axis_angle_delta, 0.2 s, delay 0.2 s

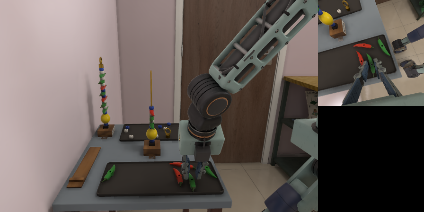R 445 -22 804, -4 -43 -90, -100 9 0, 22. Camera 598 501 1170, -10 -95 -30, -99 11 0

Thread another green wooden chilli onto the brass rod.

position: 0.0 0.0 -1.2; rotation: 0.97 -0.17 -0.15 0.5; gripper: 0.9
